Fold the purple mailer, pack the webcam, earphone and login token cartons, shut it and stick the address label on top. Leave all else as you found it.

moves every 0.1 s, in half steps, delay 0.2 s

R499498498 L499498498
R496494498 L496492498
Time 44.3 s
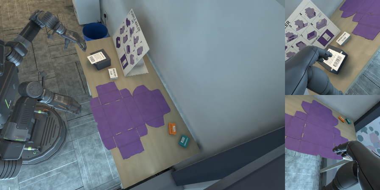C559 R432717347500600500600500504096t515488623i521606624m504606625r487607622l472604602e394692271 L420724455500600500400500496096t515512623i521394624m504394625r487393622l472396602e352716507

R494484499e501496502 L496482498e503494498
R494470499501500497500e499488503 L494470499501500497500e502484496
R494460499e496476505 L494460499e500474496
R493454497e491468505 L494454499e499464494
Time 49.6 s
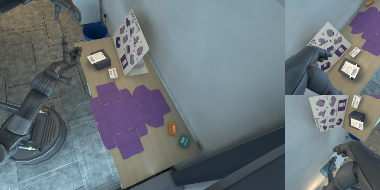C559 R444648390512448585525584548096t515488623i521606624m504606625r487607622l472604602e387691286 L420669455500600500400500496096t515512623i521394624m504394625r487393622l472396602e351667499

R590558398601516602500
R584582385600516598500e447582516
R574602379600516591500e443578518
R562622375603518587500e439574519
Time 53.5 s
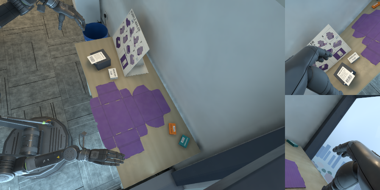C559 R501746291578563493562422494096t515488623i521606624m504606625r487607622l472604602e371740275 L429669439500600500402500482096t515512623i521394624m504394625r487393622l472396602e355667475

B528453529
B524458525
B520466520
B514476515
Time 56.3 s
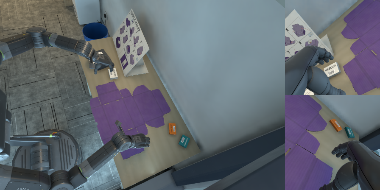C559 R527753316499600497592502539086t515497625i521597626m504597625r488598622l472598606e443713256 L471727415493600497408492462084t515502625i521404625m504403625r488402622l473402605e378690439

R497498499501500502500 L550594481499496503500
L547592481501496502500
L530560488500496500500
L511524495
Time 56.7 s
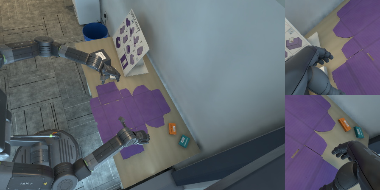C559 R526753319490599496590511541086t515496625i521597626m504597625r488598622l472598606e447708263 L481748412490599496409489460086t515504625i521403626m504403625r488402622l472403606e387698430

hold
hold
hold
hold
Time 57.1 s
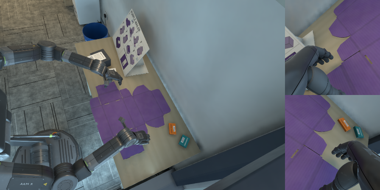C559 R527753319490599496590510541086t515496625i521597626m504597625r488598622l472598606e447708263 L484754411490599495410489459086t515504625i521403626m504403625r488402622l472403606e390701426

hold
L499494498
hold
hold
hold
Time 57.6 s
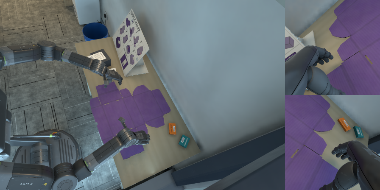C559 R527753319490599496591510541086t515496625i521597626m504597625r488598622l472598606e447708263 L484753411491599495410490459086t515504625i521403626m504403625r488402622l472403606e390701426

R501520502 L501520502
R505542504 L505542504
R507556503 L508556505
R507550503 L508550505
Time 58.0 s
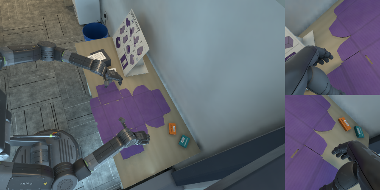C559 R527756319490599496591510541086t515496625i521597626m504597625r488598622l472598606e447708263 L485756411491599495410490458086t515504625i521403626m504403625r488402622l472403606e390701425

R503530501 L502532503
R498508501499498498500
hold
L498498497
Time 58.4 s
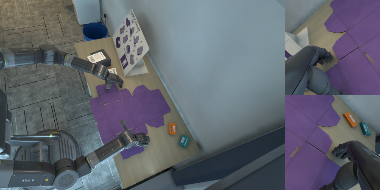C559 R528765319490599496590511541086t515496625i521597626m504597625r488598622l472598606e446709267 L486765412491599495410489459086t515504625i521403626m504403625r488402622l472403606e391705422

R499498498
R499502498 L498502497501500502500
R497504499503502501500 L496506498
R496506498 L495506496
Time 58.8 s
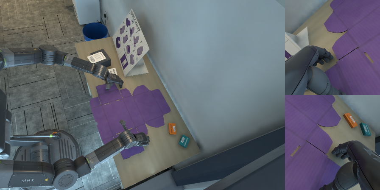C559 R528765319491599495590510542086t515496625i521597626m504597625r488598622l472598606e446710268 L486765412491599495410490459086t515504625i521403626m504403625r488402622l472403606e391705422

R496504498 L496504498
R485502495 L489502493
R465502489 L472502482500502500500
R446502481498502501500 L456500475
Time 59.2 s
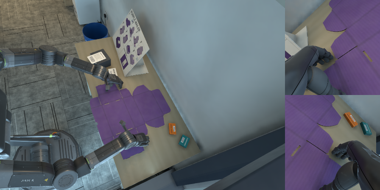C559 R528766320491600496591510541086t515496625i521597626m504598625r488598622l472598606e445710268 L486766411490599496410489458086t515504625i521403626m504403625r488402622l472403606e391706421

R440502476 L450500472
R442502475 L450500477501502502500
R445502475499502503500m500498501 L450500477
R443502476i500499500 L450500477498502501500
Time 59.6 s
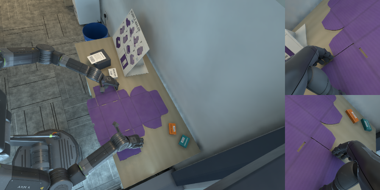C559 R518766316491600496591509540087t515496625i521598626m504599625r488598622l472598606e441717259 L477766407491600496409490459087t515504625i521402625m504402625r488402622l472403606e386707425

R442502475499502503500i500499499 L451500478498502501500
R454502479m500497500 L460500485i501501500m500501501
R474502488i501499499 L478500490499502503500
Rm500497500 Li500501500
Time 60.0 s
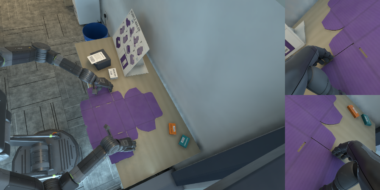C559 R508766312491600496591509539087t515496625i521598626m504599625r488598622l472598606e434722249 L469766403491600497409490460087t515504625i521402625m504402625r488402622l472403606e378709428

Ri500500501
Lm500503500
hold
L499502498e494522487
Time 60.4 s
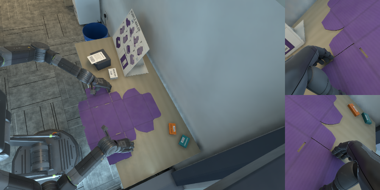C559 R505766311491600496592510539086t515496625i521597625m504597625r488598622l472598606e433723247 L466766402490599497408490461086t515504625i521403625m504402625r488402622l472403606e377709429

Le487546471
Le484556458
Le485558453
L499500498500500500500e487556449
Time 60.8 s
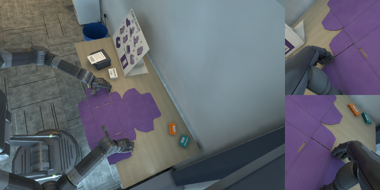C559 R505766311491600496592510539086t515496625i521597626m504597625r488598622l472598606e433723247 L466766402490599497408490461086t515504625i521403625m504403625r488402622l472403606e376714426

Rm500499501 Le489554444
Le492550437
Le496548432
Ri501501499 Le499544430
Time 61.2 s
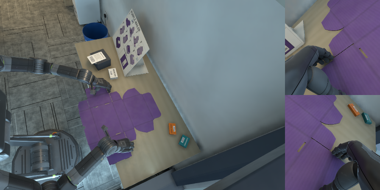C559 R505766311491600496592510539086t515496625i521597626m504597625r488598622l472598606e433723247 L466766402491599496408490461085t515504625i521403625m504404625r488402622l472403606e373725416

Le503540425
Lm501500500e506534421
Lm501499500e509526419
Rm500499500 Le511520423
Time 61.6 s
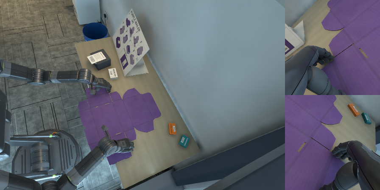C559 R505766311491600496592510539086t515496625i521597625m504597626r488598622l472598606e433723247 L466766402491599496408490461085t515504625i521403625m504404625r488402622l472403606e372734402

Ri499500501m500500499 L497502499e509512450
Lm500499500e504504479
hold
Ri500499500m500500501
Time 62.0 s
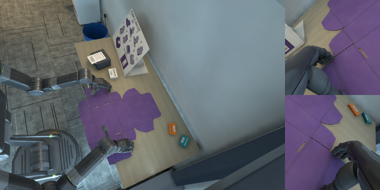C559 R505766311491600496591510539087t515496625i521598625m504597625r488598622l472598606e433723247 L466766402491600497408490461086t515504625i521403625m505403625r488402622l472403606e374739387

Lm499499501
Ri501501500m500498501r500499500l500502499 L500500500m499501501r500501500l500502501
R491474508500500500500t500506500m500495500r500495500l500498501 L506472501500504500500t500494500m499507500r500507500l500506503e508490528
R482438520500498500500t500509500i500501500l501493503 L515434505498508497500t500489500m500512500r500512500l500511503e515474563
R466434544502492496500t500504500m500495500r500495500 L520428509498524485500t500489500m500511500r500512500l500511502e503474573
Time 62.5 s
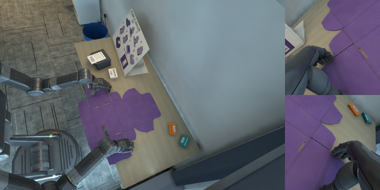C559 R505766310491599496592510539086t515496625i521599626m504597625r488598622l472599605e433723247 L466766402490599497408490461086t515504625i521403625m504403626r488403622l472405607e374739387

R445464567501486494500t500503500m500495500r500495500l500498501 L520456509498542473500t500490500m500512500r500512500l500506500
R430492581503484493500t500504500i500497500m500498500r500497500l500499501 L520482509498554466500t500490500m500505500r500505500l500504500
R428500585504484495500t500499500i501500500r500499500l500498501 L525488510499558463500t500492500m500505500r500505500l500504500
R429504583504482495500t500501500i500495500m500499500r500499500 L531492512499560461500t500498500i500505501r500499500l500499500
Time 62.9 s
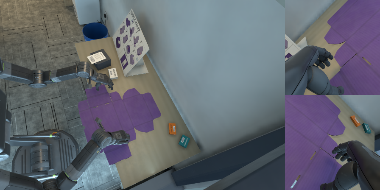C559 R497757321494600497589507545076t515503625i521599626m504590625r488591622l472593608e433723248 L471755403502600497402502482065t515490625i521403625m504419626r488418622l472417609e374735399

R431504582504482495500 L533492512498558462500t500502500i500501500m500501500r500501500l500500499
R437516574504486495500 L534492514498556462500t500499500i500505500m500502500r500502500l500501500
R444532562502488496500i500496500r500499500 L534492517498558462500i500509500r500503500
R463530539501492497500i500496500 L531496516498558462500i500511500
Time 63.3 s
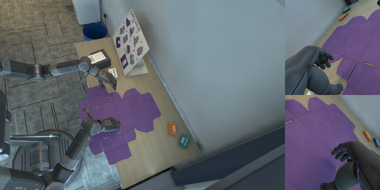C559 R484757337497600499584503555072t515505625i521594626m504589625r488590622l472591609e430727256 L477754405523597491405525519058t515486625i521406626m504421626r488419622l472418609e369732408

R483514515502496499500i500496500 L530496514499556463500i500511500
Rt500511500i500496501m500496500 L529512508501548467500t500498500i500501500m500501500
Rt500499500i500501500m499500500 L528532507500536474500t501484497i500504500m500504499
Rt500498500i500500499m500501500 L517534501499522484500t500499500i500503500m500499500
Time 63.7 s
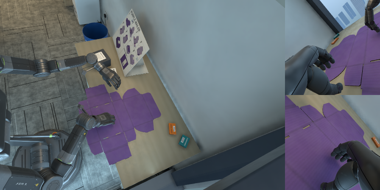C559 R477763346500600500580501560069t515505625i521589626m504589625r488589622l473591609e426730261 L485753408541588476430547554050t515485625i521417626m504423625r488422622l472420609e377726412

Ri500500499 Lt499503500m500499500
Lt499507501i500503500r500501500l500501500
Lt500504500
hold
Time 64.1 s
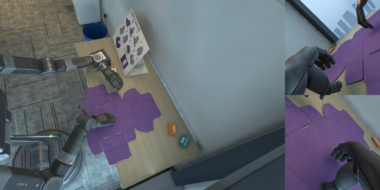C559 R477763346499600500580500560068t515506625i521588625m504588625r488589622l472591609e426731260 L489758409547582467447556564044t515481624i521421626m504423625r488422622l472420609e388719410

Lt500501500
hold
R501498497 L499498498
hold
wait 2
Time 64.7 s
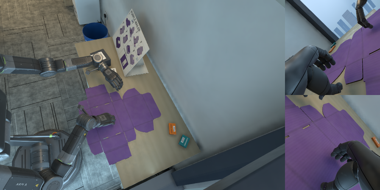C559 R477763346499600500580500560068t515506625i521588625m504588625r488589622l472591609e426730260 L489758409547582468447555564046t515484624i521422626m504423625r488423622l472421609e388719410

R499506498
R495524496499498498500
R493538493
R494532494
R497524495
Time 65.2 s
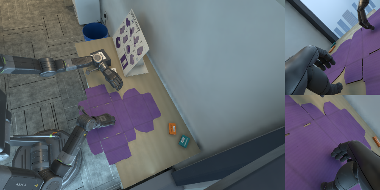C559 R476766346500600500580500561068t515506625i521588625m504588625r488589622l472591609e426731260 L489758409547582468447555564046t515484624i521422626m504423625r488423622l472421609e388719410

R497528495 L501500497
R496530493t500501500m500501501
R496532493
Rm500502501
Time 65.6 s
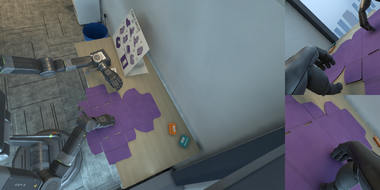C559 R477767346501600501580499561068t515504625i521588625m504587625r488589622l472590609e425731260 L489758408547582468447555564046t515484624i521422626m504423625r488423622l472421609e388719410

Rt500502500
Rt500503500i500502501
Rm500503502
hold
Ri501503500m500505501r500501500l500501500
R496532493501500497500t501501500i501505499m500506501r500502500l500502499
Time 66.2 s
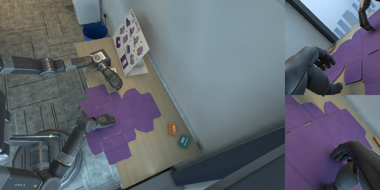C559 R477767346501600501580499561068t515504624i521587626m504587625r488589622l472590609e425731260 L489758408547582468447555564046t515484624i521422626m504423625r488423622l472421609e388719410

R493530493503500489500t501501501m500507501 L501500502
R493530493507500484500 L500500500
R493530493507500481500i500499500m500508501 L500500500
R493530493507498481500m500509501
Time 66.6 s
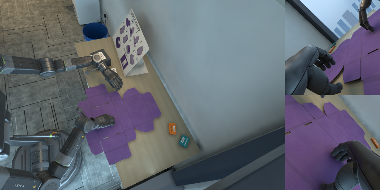C559 R476767346506600503579493560071t515504624i521592625m504587625r488591622l473589609e424732259 L489758409547582468447555564046t515484624i521422626m504423625r488423622l472421609e388719410

R496530493507500481500m500509501 L501502502501500497500
R497530495507500481500m501510501
R499530494507500481500 L502502499
R500530496506500487500t501500500m501510501 L509504488l500499500
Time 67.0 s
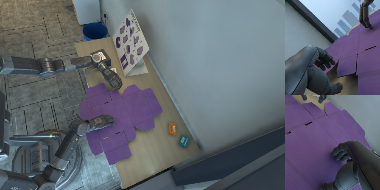C559 R476766346520598509577479560070t514504624i521591625m504588625r488591622l473589609e419735255 L488758409548582468448556565046t515484624i521422626m504423625r488423622l472421609e388720410

R502530496 L517508471
L523508458
L525508456t500499500i500501500l500501500
R505530497497500507500t502499501 L521506469500498504500
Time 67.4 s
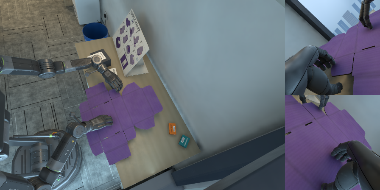C559 R475766345527595512575471559071t514504624i521591625m504591625r488591622l473589609e415737253 L490759404548582468448556564046t515484624i521422626m504423625r488423622l472420609e388721409

R508532498492500514500 L516500483502498511500
R509532499491500520500t503498501m500507502 L514494489502500515500
R508534498489500521500 L516492488501500516500t501495500
R505534497490500522500 L516494488501500516500
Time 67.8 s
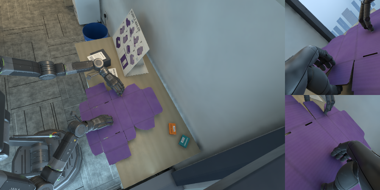C559 R475766346521597509577477560072t514504625i521591625m504591625r488591622l473589609e417736254 L492759400544584469445553565048t514487624i521423626m504423625r488423622l472421609e390721406

R504536495489500523500t502500500i500498500m500503500 L514494489501500516500t501494500
R504536495490500522500t501505500i499496500m500499499 L514494489503498517500t502495500
R501536494489500521500t501509500i499494500m500497499 L513494490503498517500t502496500
R499534494491502515500i500496500m500496500 L509494495
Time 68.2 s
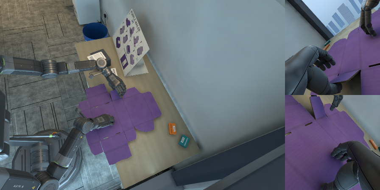C559 R476767346506600503579494561072t514504625i521590625m504592625r488591622l473589609e422733258 L494758397534589470439546565044t515483624i521423626m504423625r488423622l472421609e394718406

Rt501507501i500498501m500497501 L503496498500500504500
R494532490496500505500t501503500i500500501 Lt500499500
Rt501501500
Ri500501500
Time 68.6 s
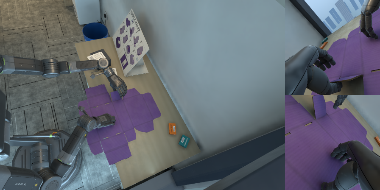C559 R477767346499600500579500561068t514506625i521588625m504591624r488591622l473589609e425731261 L495758396529591471436541565043t516481625i521423626m504423625r488423622l472421609e396715406

Rt500499500m500499501 Lt499500499
hold
L503500501
Rt500499500i500502500
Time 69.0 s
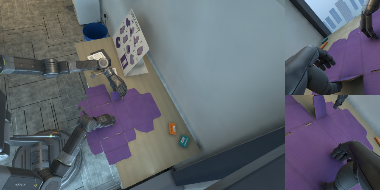C559 R477767346499600501579500561068t515506624i521588625m504591625r488591622l473590609e425731260 L495758396529591471436541565043t515482624i521423626m504423625r488423622l472421609e396715406

Rt500498500 L504500500
Lt500499500
hold
hold
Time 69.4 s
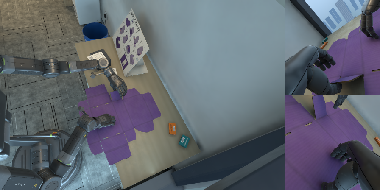C559 R477767346500600501579500561068t515506624i521588625m504591625r488591622l473590609e425731261 L495758397529591471436541565044t515482624i521423626m504423625r488423622l472421609e396715406

L506486480504500500500t500499500i500502499r500503500l500503500
L514474458508500498500t500494500i500505499m500502500r500506500l500506500
L519478444509502495500t501484498i500509499m500504499
L521490442509502495500t502478495i500511498m500506498
L521508442509502495500t503472492i500513497m500507498
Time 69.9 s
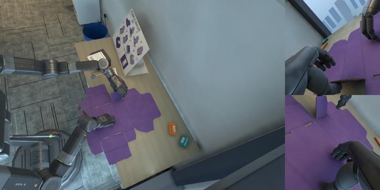C559 R477767346500600501579500561068t515506624i521588625m504591625r488591622l473590609e425731261 L497755393530592474436540566043t514482624i521426625m504424625r488426622l472424609e396716405

L520520445509500495500t502485495i500506498m500503499
L518536453509500495500t500503501i500497501m500499501
L516542462507502496500t498521507i500491503m500500502r500501500l500501500
L510530478t498525507
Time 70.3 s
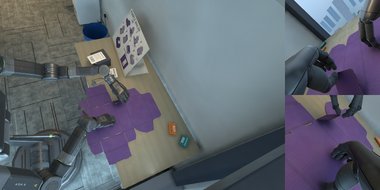C559 R477767346500600501579500561068t515506624i521588625m504591625r488591622l473590609e425731261 L500755383533592478439538569009t517458619i521439623m504430623r488429622l472427609e397718400

L503508493503502501500t499515504i500498501m500501501r500502500l500502500
L496486512509510504500t500504501m500502500
L489474523517520508500t500496500i500502500m500503500r500502500l500503500
L483474529521524511500t500493499i500501500m500501500r500502500
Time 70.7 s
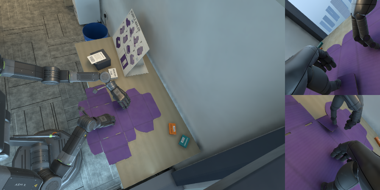C559 R477767346500600501579500561068t515506624i521588625m504591625r488591622l473590609e425731261 L503761376535592482440537571032t515478625i521431625m504430625r488430622l472428609e398719396

L479484531523524511500t501487497i500504499m500502499r500504500l500504500
L476492534524522509500t502481495i500509498m500504499
L474496535524520509500t502484495m500504499r500504500l501504500
L476502534521516508500t501489496i500506498m500504499
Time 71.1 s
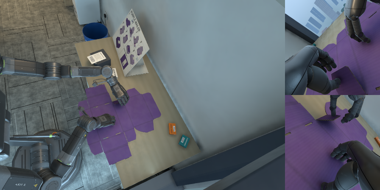C559 R477767346500600501579500561068t515506624i521588625m504591625r488591622l473590609e425731261 L499757382527596490450522584023t515471624i521433625m504433625r488433622l472431609e401713400

L479504531518512506500t500493498i500504499m500504499
L488504522509506504500i500504499r500503500l500503500
hold
Lt501499500i500505499m500502500r500504500l500504500
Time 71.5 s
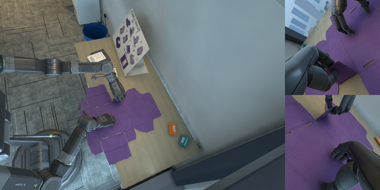C559 R477767346500600501579500561068t515506624i521588625m504591625r488591622l473590609e425731261 L494757390522598503460507591001t516455619i521441623m504438624r488437622l473435609e401710405

L500506500t501501501i500504499m500501500
Lt502492497i499508497m500503499
Lt502488495i499509497m500503499
Lt503486494i500509497m500504499r500501500l500501500
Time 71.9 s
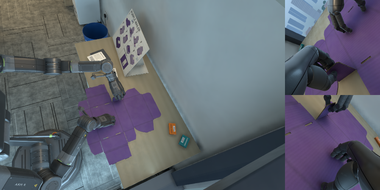C559 R477767346500600501579500561068t515506624i521588625m504591625r488591622l473590609e425731261 L493757391521598504461505592000t516455620i521441624m504440624r488440622l473439609e401710405

Lt503486494i500510497m500504499r500504499
Lt503485493i500512496m500505499l500501500
Lt503483492i499513496m500506498r500505498l500502500
Lt503482491i499514495m501506498
L499504498500500500500t504480490i499514495m501507498l500502500
L489498493t504479489i500515494
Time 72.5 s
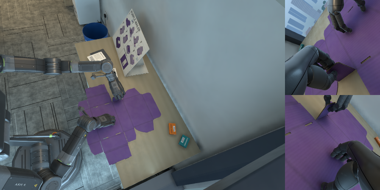C559 R477767346500600501579500561068t515506624i521588625m504591625r488591622l473590609e425731261 L493757391521598504461505592000t516454620i520442624m504441624r487442621l473441609e401710405

L473490486502498499500t504477488i500516494m500508497l500501500
L462490481502496496500t505476487i500517493l500501500
L459496476503494493500t505474486i499518493m500508497r501503499l500501500
R495532489494502506500 L460500473504494491500t505473485i499518492m500509497r501502500l500502500
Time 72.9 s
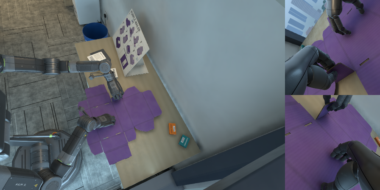C559 R477767347499600501579500562068t514505624i521586625m505590624r488591622l473590609e425731261 L490755390523597505461504592000t516455621i521443625m504442624r487443621l472443609e398712407

L461506470504494491500
L460516469502492492500
L461526470503492493500t507473484i500519491r500504499
L460536473503494493500
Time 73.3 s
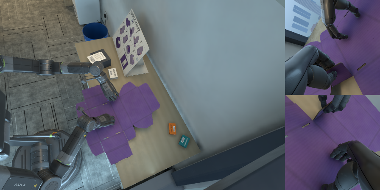C559 R476767347500600501578500562068t512503624i522584625m505588624r488591622l473590609e425732260 L483754386531595510457505590000t514454621i520443625m503443625r488442621l472445609e387720410

L465544477502494496500
L475548487503496501500t507476487i500523490m502510495
L488548496
L494550501t503479488i499523490r501504499
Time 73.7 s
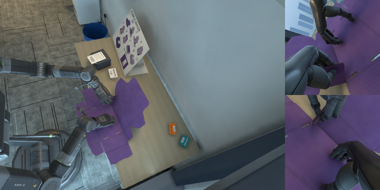C559 R476767346499600501578500562068t513504624i522585625m505589625r488591622l473590609e425731260 L476757381537592513453506588000t515450619i519440626m503442625r487444621l472445609e377727410

L495554503
hold
L506530513
Li504523491r500502499
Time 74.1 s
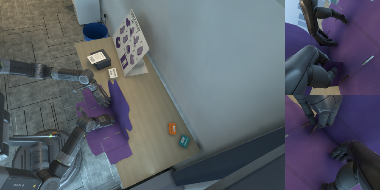C559 R476767346499600501578500562068t513505624i522586625m505590625r488591622l473590609e425731260 L474761379537592514453506588000t519448618i516438626m505443624r488447620l472445609e374729409

hold
hold
L504530510
L496534505
L495538503
